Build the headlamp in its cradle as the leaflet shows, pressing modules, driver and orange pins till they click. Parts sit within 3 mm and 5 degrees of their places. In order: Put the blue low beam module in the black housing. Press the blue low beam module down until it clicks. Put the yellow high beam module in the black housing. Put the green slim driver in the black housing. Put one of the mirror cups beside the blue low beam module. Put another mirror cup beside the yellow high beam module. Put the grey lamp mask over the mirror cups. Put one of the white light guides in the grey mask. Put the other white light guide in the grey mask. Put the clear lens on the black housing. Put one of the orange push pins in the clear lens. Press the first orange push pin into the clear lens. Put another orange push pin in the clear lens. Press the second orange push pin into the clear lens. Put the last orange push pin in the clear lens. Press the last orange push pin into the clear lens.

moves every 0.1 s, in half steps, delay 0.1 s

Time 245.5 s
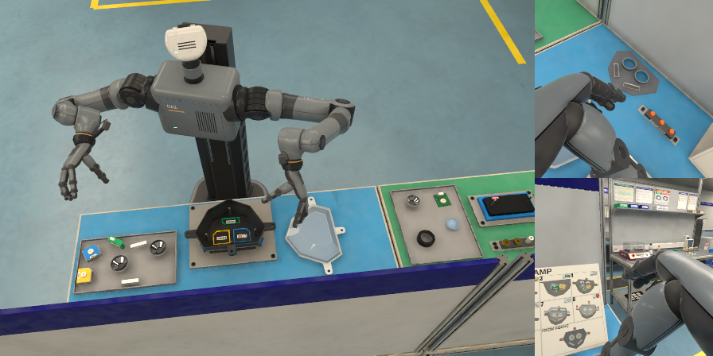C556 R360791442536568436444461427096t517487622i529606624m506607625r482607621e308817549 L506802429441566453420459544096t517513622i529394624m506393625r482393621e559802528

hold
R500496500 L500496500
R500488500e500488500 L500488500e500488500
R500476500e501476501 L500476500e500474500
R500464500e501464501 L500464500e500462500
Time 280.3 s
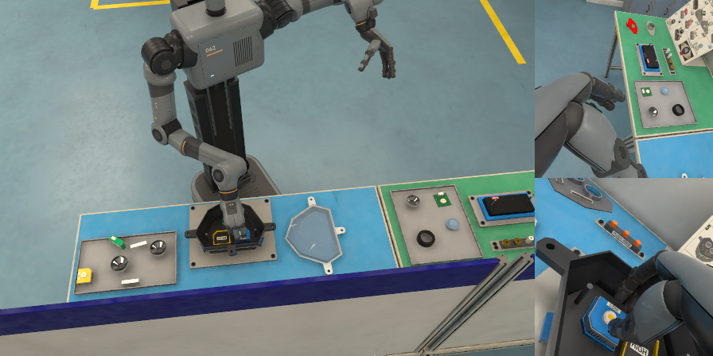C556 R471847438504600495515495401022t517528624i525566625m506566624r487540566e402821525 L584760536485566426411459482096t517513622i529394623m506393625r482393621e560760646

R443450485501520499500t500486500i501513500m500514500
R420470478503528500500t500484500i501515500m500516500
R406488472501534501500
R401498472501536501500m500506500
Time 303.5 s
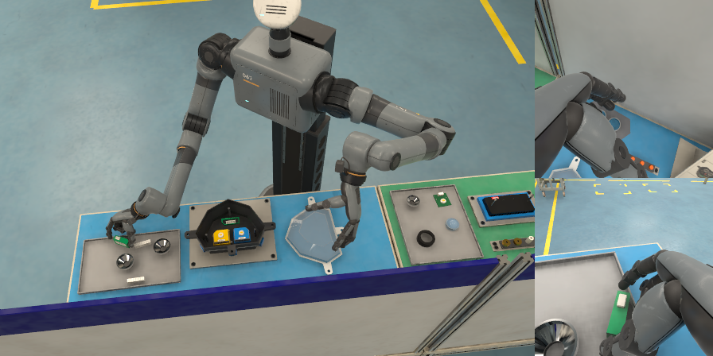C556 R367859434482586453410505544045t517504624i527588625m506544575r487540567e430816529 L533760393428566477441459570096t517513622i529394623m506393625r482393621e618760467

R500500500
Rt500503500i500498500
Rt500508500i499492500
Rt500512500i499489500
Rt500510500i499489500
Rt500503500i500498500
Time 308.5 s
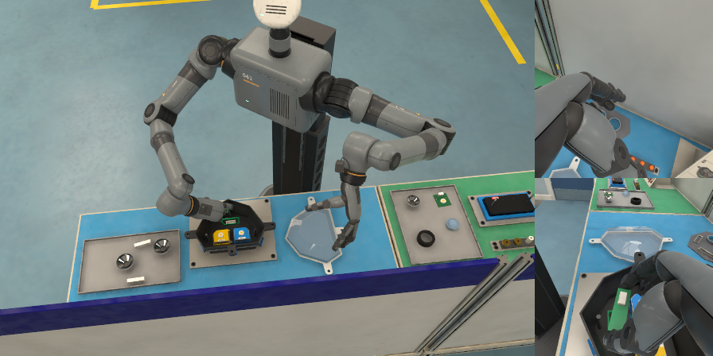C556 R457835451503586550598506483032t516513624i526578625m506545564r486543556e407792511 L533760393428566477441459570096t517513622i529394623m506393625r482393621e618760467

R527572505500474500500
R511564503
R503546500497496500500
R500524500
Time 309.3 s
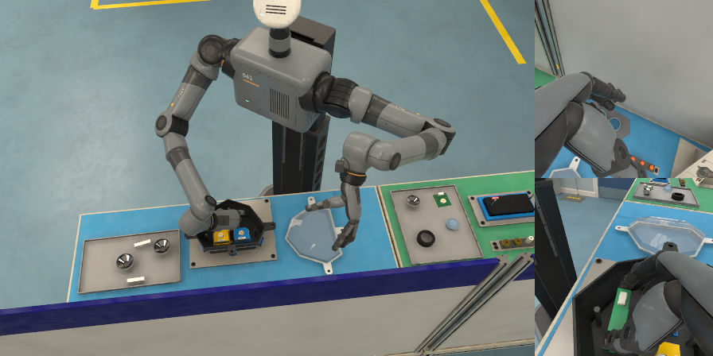C556 R462850452494586551600506501032t516513624i526578625m506545564r486543556e414795507 L533760393428566477441459570096t517513622i529394623m506393625r482393621e618760467

R494524503
R496528501
R499524501
hold
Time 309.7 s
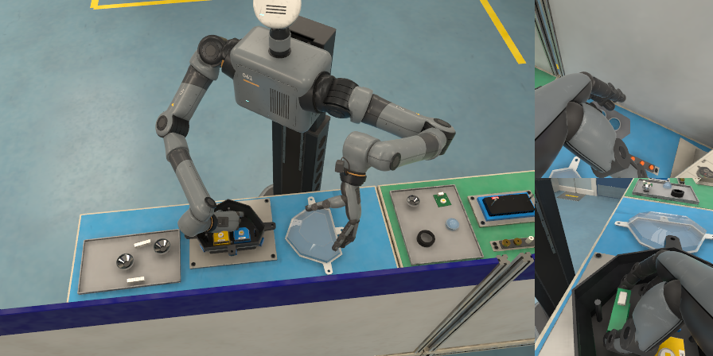C556 R461855452495587550600506500032t516513624i526578625m506545564r486543556e415796508 L533760393428566477441459570096t517513622i529394623m506393625r482393621e618760467

R500504500
hold
hold
R500506500
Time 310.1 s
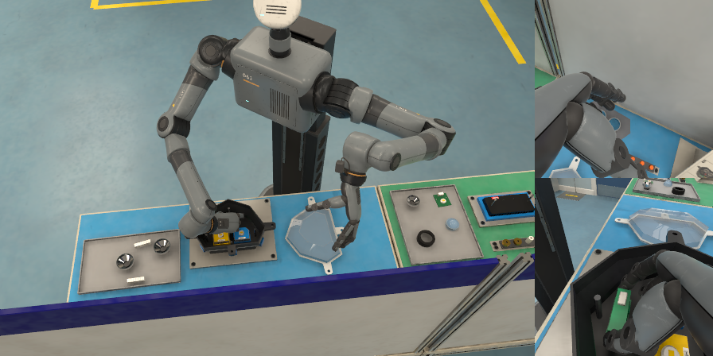C556 R461856452495587550600506500032t517513624i526578625m506545564r486543556e415796508 L533760393428566477441459570096t517513622i529394623m506393625r482393621e618760467

R500514500
R500518500
R499522501
Rt501534492
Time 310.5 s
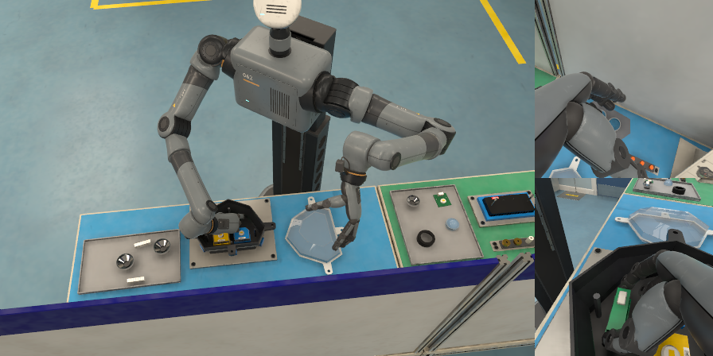C556 R461857452495587550600506500032t518513624i526578625m506545564r486543556e416796507 L534760393428566477441459570096t517513622i529394623m506393625r482393621e618760467

R499518501500502500500
R499506501
R499496501t501526495i498475494
R500496500t501509499i499491499
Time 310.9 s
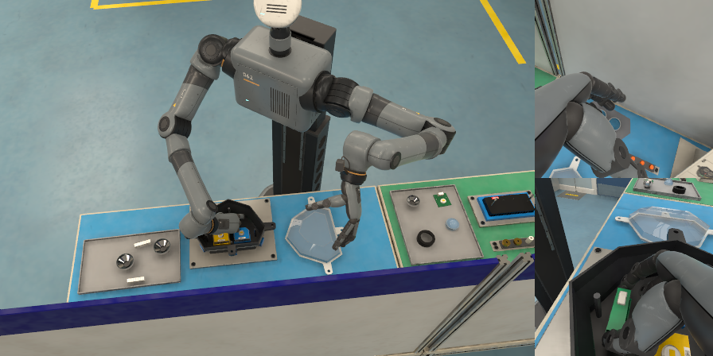C556 R461857452495587550600506500032t517513623i526578625m506545564r486543556e415797508 L534760393428566477441459570096t517513622i529394623m506393625r482393621e618760467

R500498500t502499500i500501500
Rt502498500
Rt501498500i500501500
Rt501498500i500501500
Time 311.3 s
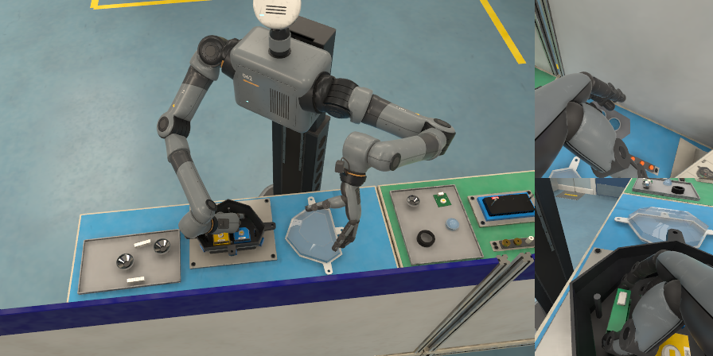C556 R461857452495587550600506499036t518510623i527580625m506545564r486543556e415797508 L533760393428566477441459570096t517513622i529394623m506393625r482393621e618760467

Rt500495500i500505500m500500502r500499502
Rt500494500i501508500m500499505r500499505
Rt499496500i500505500m500498507r500499505
Rt499499500m500499507r500499505
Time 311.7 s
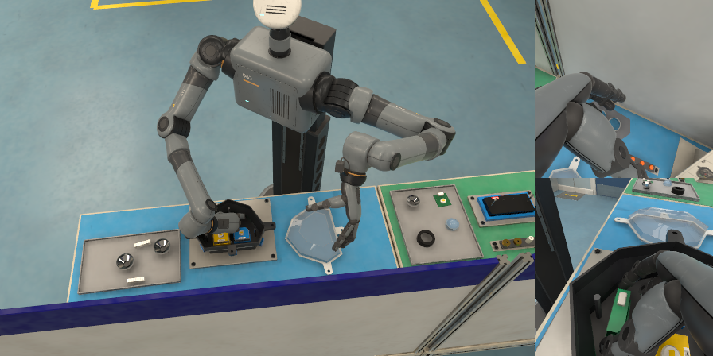C556 R461857452495587550600506499044t518505623i527587625m506544568r487542560e415797508 L533760393428566477441459570096t517513622i529394623m506393625r482393621e618760467

Rm500500506r500499505
Rr500499505
Rt500501500
Rm500500501
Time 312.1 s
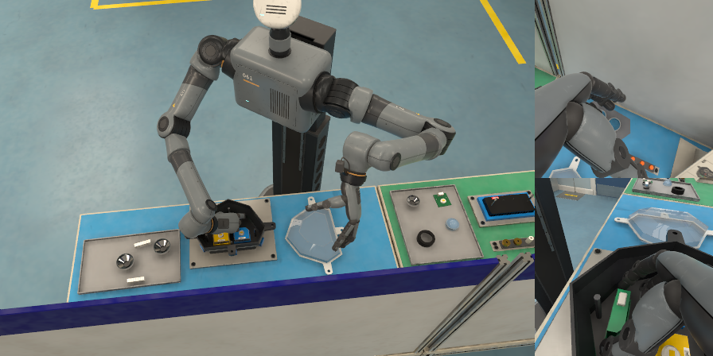C556 R461857452495587550600506499043t517505623i527587625m506544574r487541566e415797508 L533760393428566477441459570096t517513622i529394623m506393625r482393621e618760467

hold
R500496500
R500478500
R497458500
R493434498499502501500
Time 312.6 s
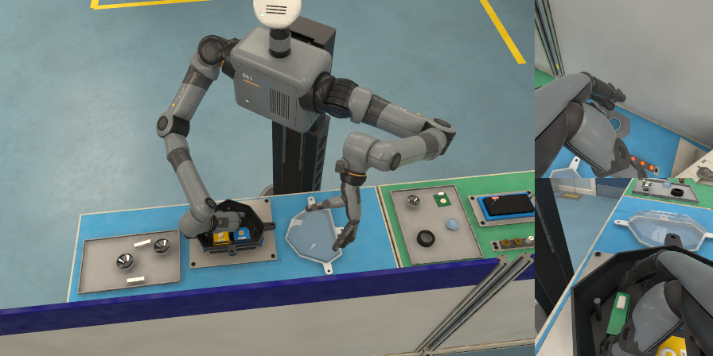C556 R461852452495587549600506499043t517506623i527587625m506544574r487541566e414796508 L533760393428566477441459570096t517513622i529394623m506393625r482393621e618760467

R486416497494504503500t500498500i500502500e464474508
R465416489484510506500
R444428478474516510500
R425456471467520514500
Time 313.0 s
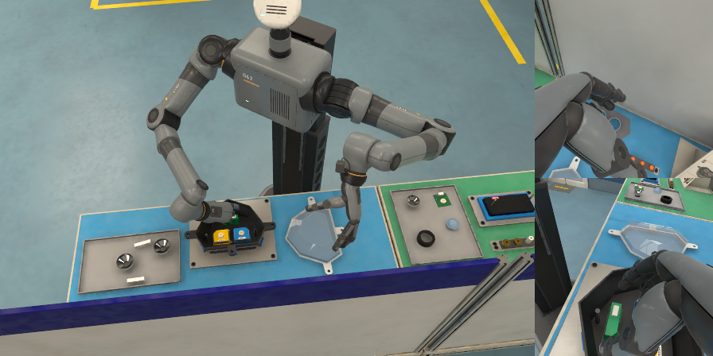C556 R454835449494592539599510491045t517504623i527588625m506544574r487541566e405790513 L534760393428566477441459570096t517513622i529394623m506393625r482393621e618760467

R414484468461522517500
R411504465460524518500
R411512465457526518500
R412518464457526518500
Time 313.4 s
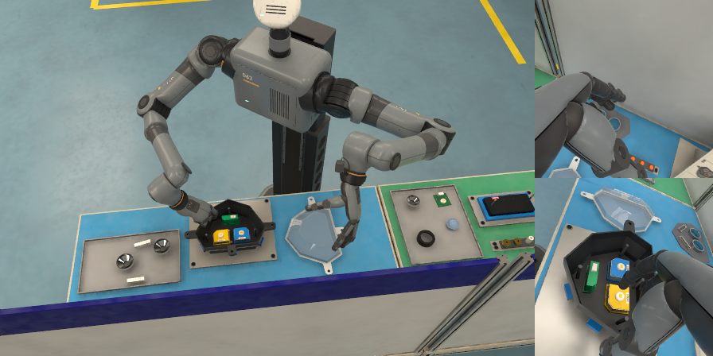C556 R435834440486598511594517469046t517504623i527589625m506544574r487541566e397788525 L533760393428566477441459570096t517513622i529394623m506393625r482393621e618760467

R411520465457524518500
R411520465458524519500
R412520464457526521500
R412522464455526519500
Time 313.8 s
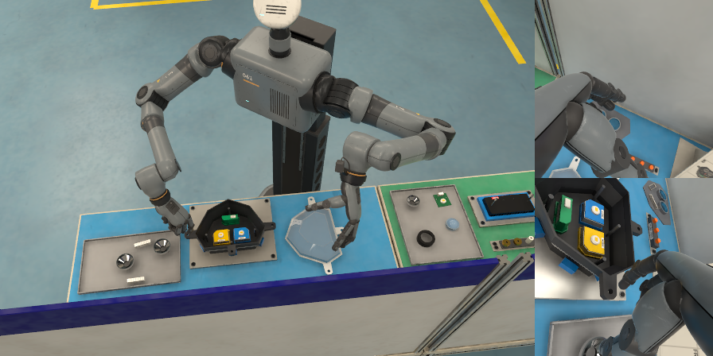C556 R415838431472595484583516447046t517504623i527589625m506544574r487541566e394790536 L533760393428566477441459570096t517513622i529394623m506393625r482393621e618760467

R411524462455524519500
R411524462455524519500
R413524461455526519500
R413524461455526519500
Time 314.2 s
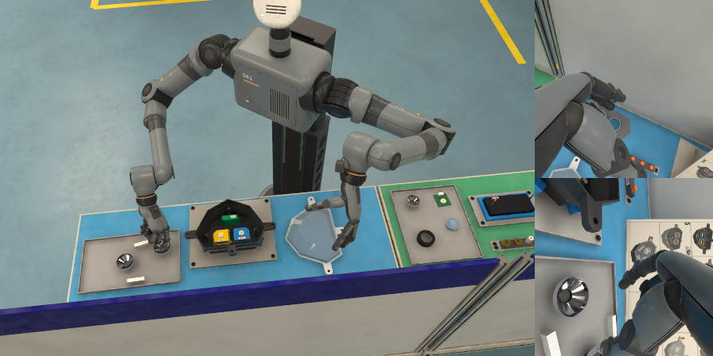C556 R395842422455581462570506429046t517504623i527589625m506544574r487541566e398796544 L533760393428566477441459570096t517513622i529394623m506393625r482393621e618760467

R414526462457526518500
R419532465460524518500
R432538470464520517500
R460544483478512512500
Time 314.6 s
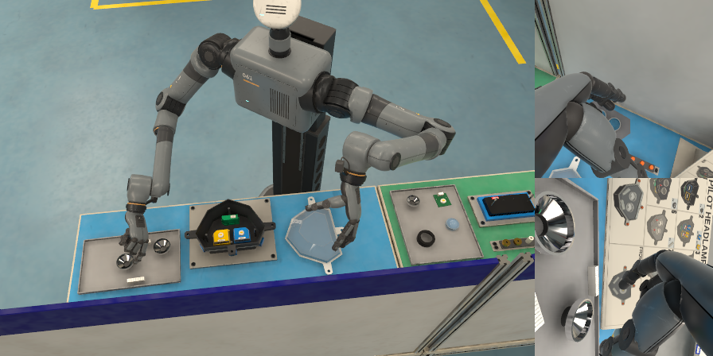C556 R377847414438561450557491418046t517504623i527589625m506544574r487541566e410808542 L533760393428566477441459570096t517513622i529394623m506393625r482393621e618760467

R486544494491506505500
R499528499
hold
hold
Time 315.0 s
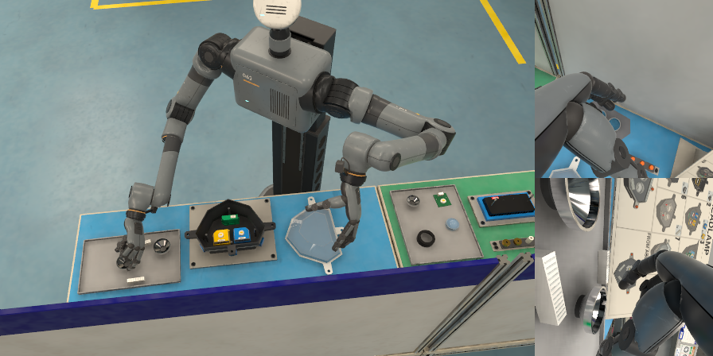C556 R375853413436558449555489417046t517504623i527589625m506544574r487541566e415811540 L533760393428566477441459570096t517513622i529394623m506393625r482393621e618760467

hold
R500514500
R499528499
R501530499
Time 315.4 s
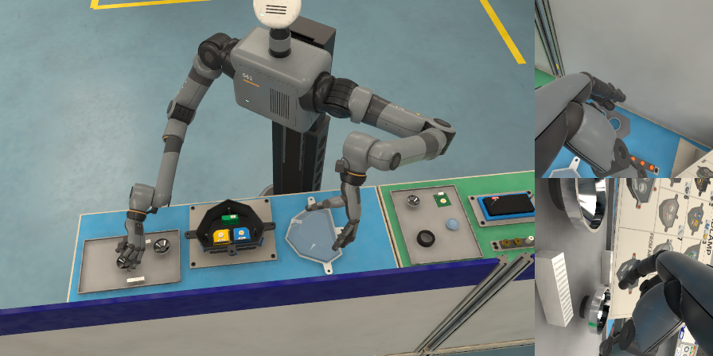C556 R375856413436558450555489417046t517504623i527589625m506544574r487541566e416811539 L533760393428566477441459570096t517513622i529394623m506393625r482393621e618760467

R501526499
R500516500
hold
R501500501
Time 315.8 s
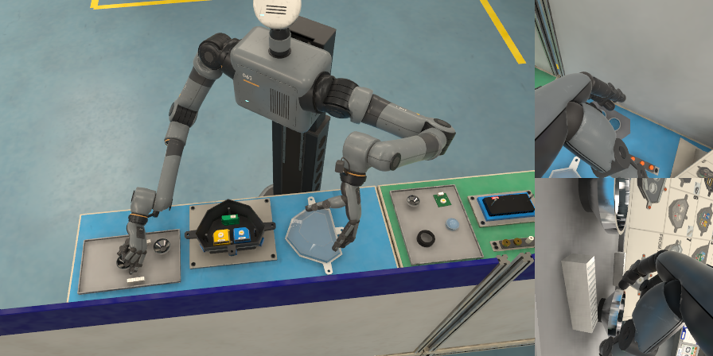C556 R375859413436558450555489417046t517504623i527589625m506544574r487541566e417812538 L533760393428566477441459570096t517513622i529394623m506393625r482393621e618760467

Rt500502500i500497500
Rt500508500i499491500
Rt500512500i499487500
Rt500511500i499488500
Rt500499500i500499500
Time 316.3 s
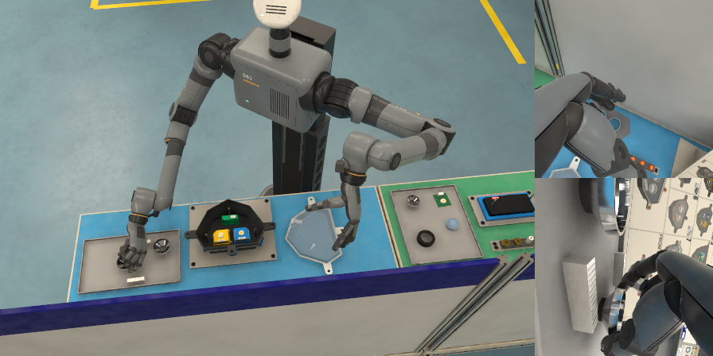C556 R375859413436558450555489417035t517511624i527580625m506544574r487541566e417812538 L533760393428566477441459570096t517513622i529394623m506393625r482393621e618760467

Rt501505500i500494499m500500499r500500499
Rt501513499i499486498m500500497r500500497
Rt502520498i499481497
Rm500500497r500500497
